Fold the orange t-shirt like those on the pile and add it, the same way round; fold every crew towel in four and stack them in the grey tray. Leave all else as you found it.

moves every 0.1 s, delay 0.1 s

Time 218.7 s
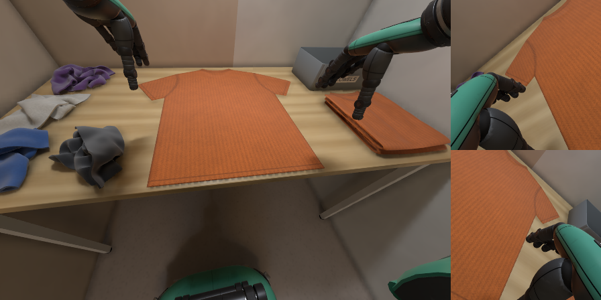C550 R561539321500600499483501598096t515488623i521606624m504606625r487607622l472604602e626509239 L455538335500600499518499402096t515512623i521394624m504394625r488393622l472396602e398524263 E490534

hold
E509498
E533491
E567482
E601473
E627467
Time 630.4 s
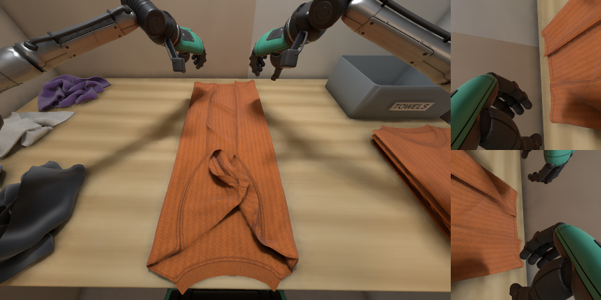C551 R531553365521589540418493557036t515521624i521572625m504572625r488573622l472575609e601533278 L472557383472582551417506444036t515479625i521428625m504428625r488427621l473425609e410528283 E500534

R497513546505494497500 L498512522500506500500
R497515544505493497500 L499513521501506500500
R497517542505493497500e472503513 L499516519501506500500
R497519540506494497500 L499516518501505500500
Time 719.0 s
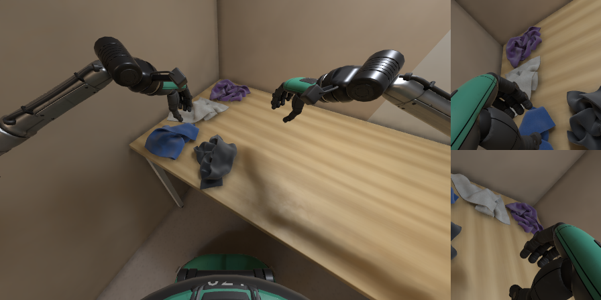C550 R543570345490597522458476587040t515519624i521574625m504575625r487575622l472577610e621549259 L469574348505600504472505404035t515478625i521428626m504428626r488427622l473425609e394551274 E500543

L525511509491486502500
L524513508491486502500
L522515508491486502500
L521516507491486502500
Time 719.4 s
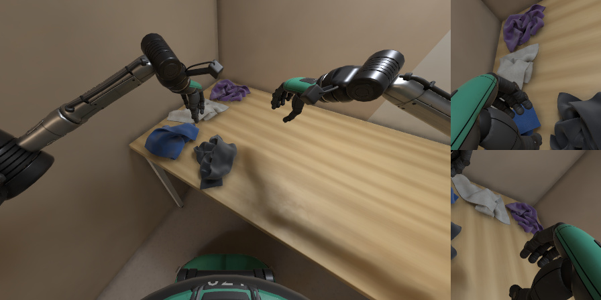C550 R543570345490597522458476587040t515519624i521574625m504575625r487575622l472577610e621549259 L480579351503600491491491401035t515478625i521428626m504428626r488427622l473425609e408553286 E500543

L519517507491486501500
L517518507491486501500
L515520507491487501500
L514524506492488500500e523502507
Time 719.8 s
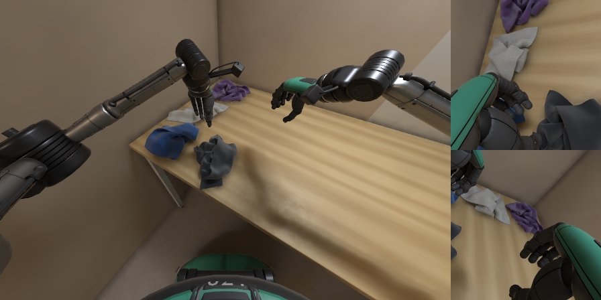C550 R543570345490597522458476587040t515519624i521574625m504575625r487575622l472577610e621549259 L488586354504597478512478403035t515478625i521428626m504428626r488427622l473425609e421554292 E500543

L511527505494490499500
L508526504496492499500
L506523503497494499500
L504516501498495499500
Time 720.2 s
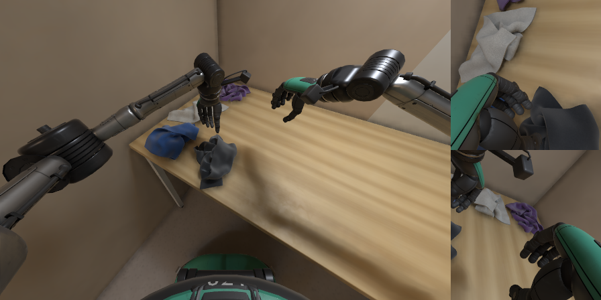C550 R543570345490597522458476587040t515519624i521574625m504575625r487575622l472577610e621549259 L492596356508595469525468409035t515478625i521428626m504428626r488427622l473425609e429555294 E500543

L502510501
L501504500500499500500
hold
hold
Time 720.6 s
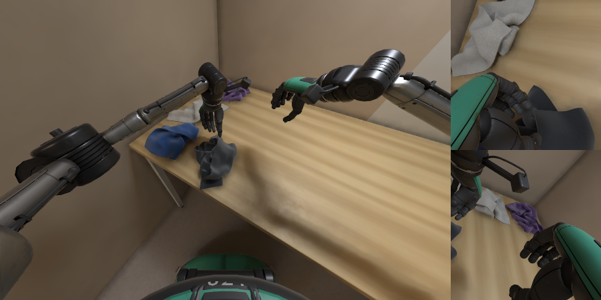C550 R543569345489597522458475587040t515519624i521574625m504575625r487575622l472577610e621549259 L494601357511594468529466411035t515478625i521428626m504428626r488427622l473425609e431557294 E500543

hold
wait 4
L499504500
L500510501
L500515501
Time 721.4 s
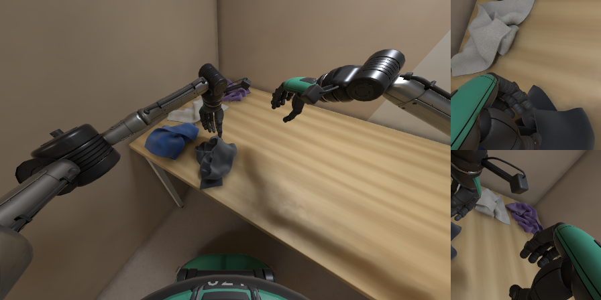C550 R543569345489597522458475587040t515519624i521574625m504575625r487575622l472577610e621549259 L494602356510594468529466411035t515478625i521428626m504428626r488427622l473425609e431558294 E500543

L501517501
L501516501
L501513501
L501507501
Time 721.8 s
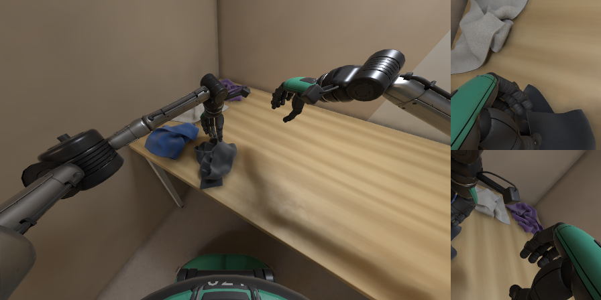C550 R543569345489597522458475587040t515519624i521574625m504575625r487575622l472577610e621549259 L494608357510594468529466411035t515478625i521428626m504428626r488427622l473425609e432560293 E500543

L500502500
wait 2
Lt500496500i500505500m500504500r500504500l500503500
Lt500494500i500507500m500506500r500506500l500505500
Li500507500m500506500r500506500l500505500
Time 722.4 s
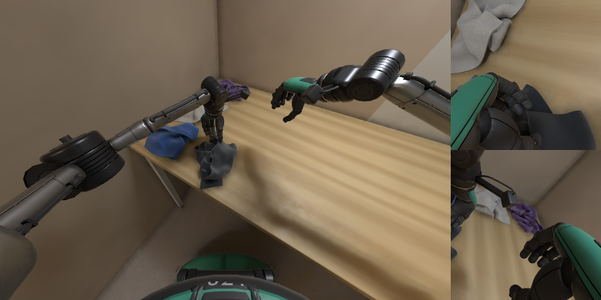C550 R543569345489597522458475587040t515519624i521574625m504575625r487575622l472577610e621549259 L494610357510594468529466411035t515478625i521428626m504428626r488427622l473425609e433561293 E500543

Lt500495500i500507500m500506500r500506500l500505500
Lt500495500i500507500m500506500r500506500l500505500
Lt500495500i500508500m500506500r500506500l500505500
Lt500495499i500508499m500506499r500506499l500505500
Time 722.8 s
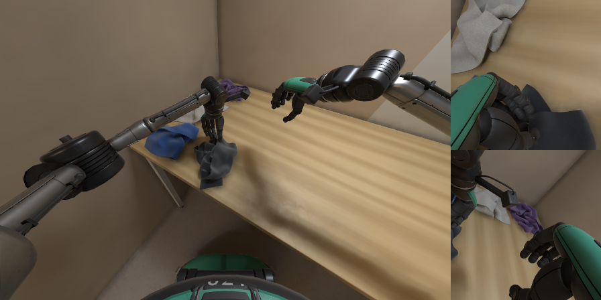C550 R543569345489597522458475587040t515519624i521574625m504575625r487575622l472577610e621549259 L494610357510594468529466411018t515471625i521438626m504437626r488436622l473432609e433561293 E500543

Lt500495499i500508499m500506499r500506499l500505500
Lt500495500i500507500m500506500r500506500l500505500
Li500506500m500505500l500505500
Lt500495500i500507499m500505500r500505500l500505500
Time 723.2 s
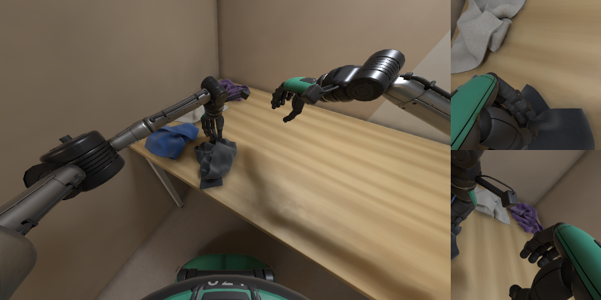C550 R543569345489597522458475587040t515519624i521574625m504575625r487575622l472577610e621549259 L494610357510594468529466411006t515466624i521446626m504444625r488443621l473439609e433561293 E500543

Lt500493500m500505500r500506500l500505500
Lt500492499m500505500l500505500
Lt500495499i499502499m500503500r500505500l500506500
Lt502479492i498513495m500505497l500506500
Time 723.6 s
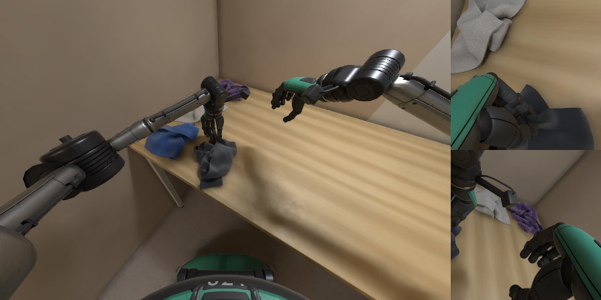C550 R543569345489597522458475587040t515519624i521574625m504575625r487575622l472577610e621549259 L494610357510594468529466411001t515465626i522448626m504450626r488450622l472445609e433561293 E500543

Lt504463482i497521490m501509494
Lt507453472i496528485m501512492
L500500499t507455473
Li496527486
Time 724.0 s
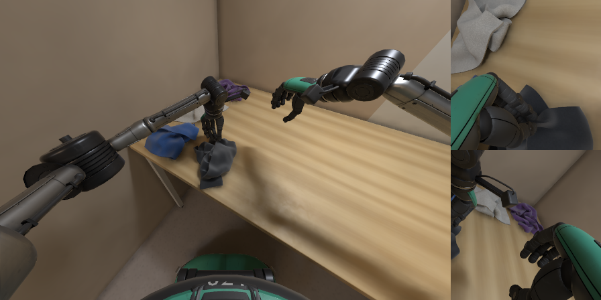C550 R543569345489597522458475587040t515519624i521574625m504575625r487575622l472577610e621549259 L494610357510594468529466411000t514461625i522449626m505451625r488453622l472451609e433561293 E500543

L500500499m499511494
hold
hold
hold
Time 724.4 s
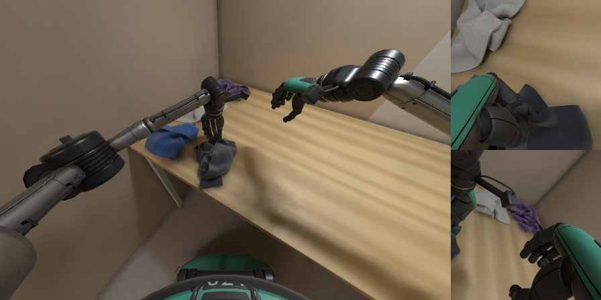C550 R543569345489597522458475587040t515519624i521574625m504575625r487575622l472577610e621549259 L494610357510594468529466411000t514460624i522449626m505451625r488453622l472451609e433561293 E500543

L500499499
hold
L500500499
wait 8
L501495499
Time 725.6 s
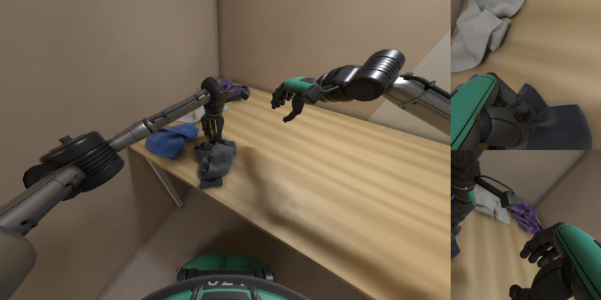C550 R543569345489597522458475587040t515519624i521574625m504575625r487575622l472577610e621549259 L494610357510594468529466411000t514460624i522449626m505451625r488453622l472451609e432561293 E500543

L501489499501502500500
L502480498503503501500
L502474498505504501500
L503470498505505501500e494487503
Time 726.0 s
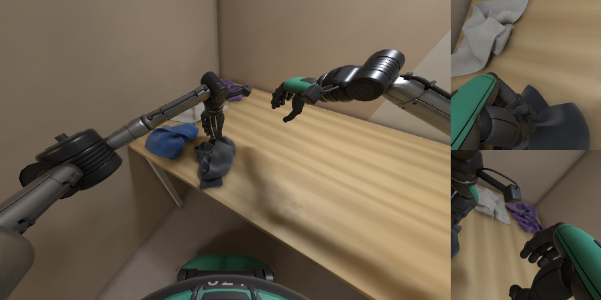C550 R543570345489597522458475587040t515519624i521574625m504575625r487575622l472577610e621549259 L495604356509595470527469409000t514460624i522449626m505451625r488453622l472451609e432560293 E500543

L502470498505506501500
L502470498505506502500
L502472498505505502500
L502477498503504501500
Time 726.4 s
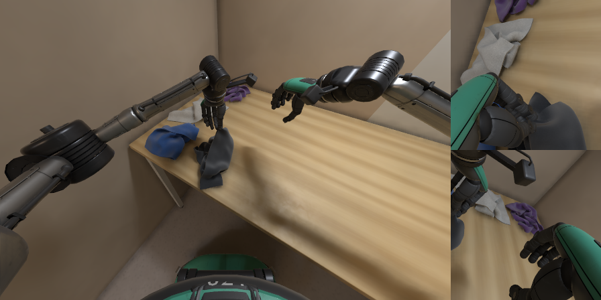C550 R543570345489597522458475587040t515519624i521574625m504575625r487575622l472577610e621549259 L496593356505597477520476405000t514460624i522449626m505452625r488453622l472451609e429555294 E500543

L501485498502502500500
L501492499501501500500
hold
hold
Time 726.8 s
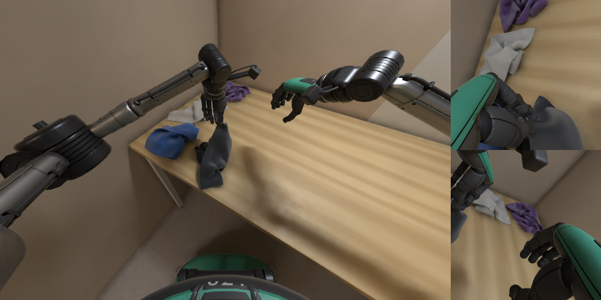C550 R543570345489597522458475587040t515519624i521574625m504575625r487575622l472577610e621549259 L496587355504598480518479404000t514460624i522449626m505452625r488453622l472451609e429553295 E500543

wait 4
R501499499 L500497500501501500500
R502499498501500500500 L500493500502501500500
R503499496502499501500 L499487499504502500500
R504498494503498502500 L499481498506503500500
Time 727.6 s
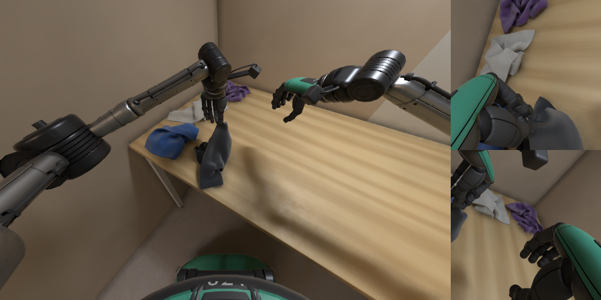C550 R543570345490597523458475587040t515519624i521574625m504575625r487575622l472577610e621548258 L496586356503598481517480403000t514460624i522449626m505452625r488453622l472451609e428553295 E500543

R507497492503498502500 L499473498508504501500
R509497491504498502500 L499467498509505501500
R510497489505498503500 L498461498511507501500m500511494e488485500
R510496488506497503500 L498456498513507500500i496528485e487482500
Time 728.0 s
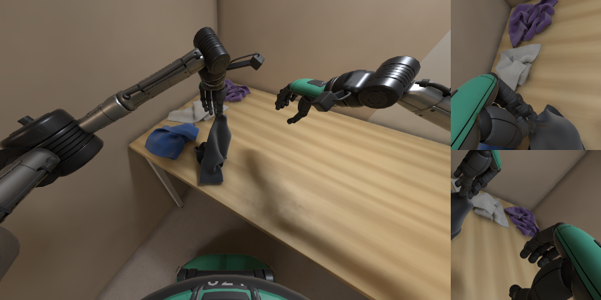C550 R546569342486595527456470585040t515519624i521574625m504575625r487575622l472577610e624545252 L496576355502600491512491401000t514460624i522449626m505452625r488453622l472451609e426550295 E500543

R510495487506497503500 L498453497514508500500
R511495487506497503500 L497453497514508501500
R511496489506497504500 L497452497514508501500
R510496489506497504500 L497452497514508500500
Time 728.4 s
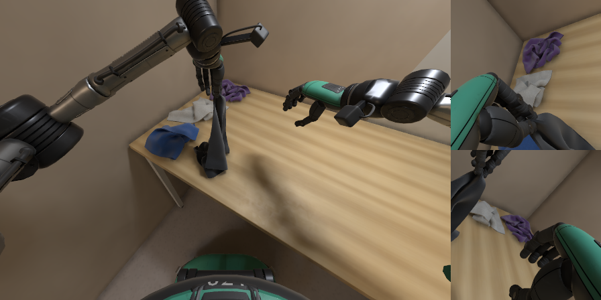C550 R550567338481592534455461580040t515519624i521574625m504575625r487575622l472577610e629537240 L494558355501600510501510400000t514460624i522449626m505452625r488453622l472451609e420543295 E500543

R509496490506497504500 L496452498514508499500
R508496489506497503500 L495453498513508499500e488485496
R507496490506497504500 L495453498513508498500e489485496
R507496490506497504500 L496453497512508497500e488487495
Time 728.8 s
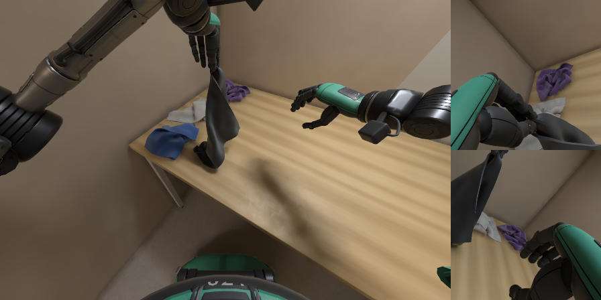C550 R553565334475588540454453575040t515519624i521574625m504575625r487575622l472577610e630528230 L493541355503596527491527404000t514460624i522449626m505452625r488453622l472451609e416537293 E500543

R507497491505497504500 L495453498512508496500
R507496491505497504500 L495453498512508496500
R506496492506497504500 L494454498512508497500
R505496492506497504500 L494453498512508497500
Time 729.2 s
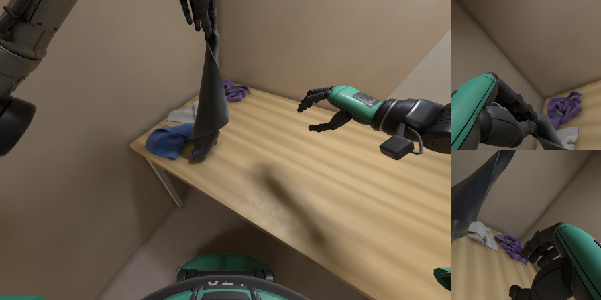C550 R556563330468582547454443568040t515519624i521574625m504575625r487575622l472577610e629520223 L492519355512589544481545413000t514460624i522449626m505452625r488453622l472451609e412533291 E500543

R504496492506497504500e494478493 L494454498512508497500
R504496493505497504500 L494456499512508497500
R504497494505497504500 L495460499511507497500e494491496
R503497494504497503500 L495465499510506497500
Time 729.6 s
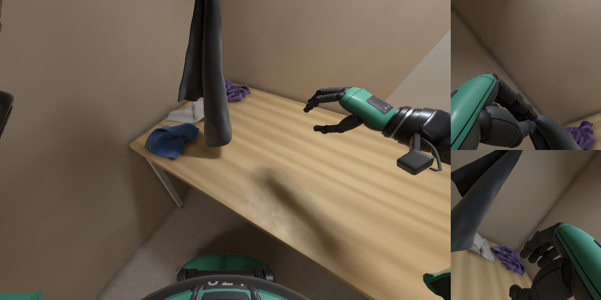C550 R558562327462577552455436562040t515519624i521574625m504575625r487575622l472577610e626511220 L490502355520581555475558423000t514460624i522449626m505452624r488453622l472451609e409529290 E500543

R502498495503498502500 L496472499508505497500
R501498497502499502500 L497478499506504498500
R501498499502499502500 L498485499504502499500
L499491500502501499500
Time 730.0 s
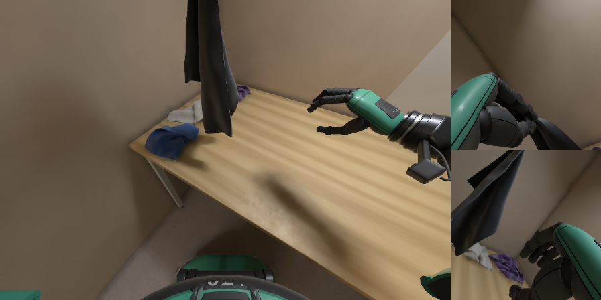C550 R559560325457572555456431557040t515519624i521574625m504575625r487575622l472577610e625509218 L489488355528573563471568433000t514460624i522449626m505452624r488453622l472451609e408527289 E500543

R501500499 L499495500501501499500
L500498500501501500500
hold
hold
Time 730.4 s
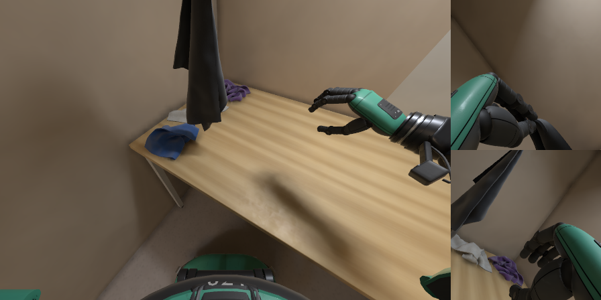C550 R559560325456571555456429556040t515519624i521574625m504575625r487575622l472577610e625508218 L488485355530571564470571436000t514460624i522449626m505452624r488453622l472451609e408526289 E500543

hold
E500499
E500485
E500459
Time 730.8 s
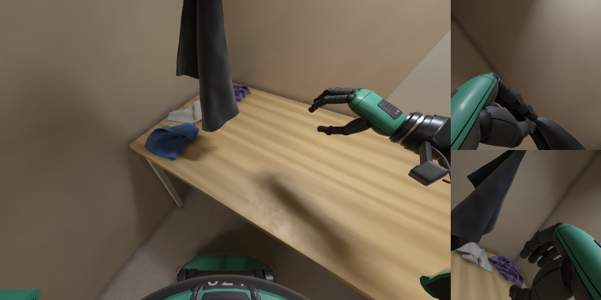C550 R559560325456571555456429556040t515519624i521574625m504575625r487575622l472577610e625508218 L488485355530571564470571436000t514460624i522449626m505452624r488453622l472451609e408527289 E500543

E500434
E500425
E500441
hold
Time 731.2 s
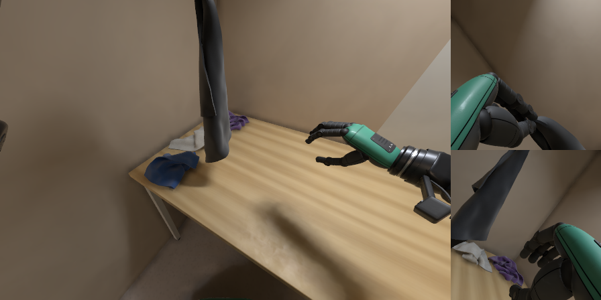C541 R559563323456571555456429556040t515519624i521574625m504575625r487575622l472577610e625512216 L488488353530571564470571436000t514460624i522449626m505452624r488453622l472451609e408530287 E500533

hold
hold
hold
hold
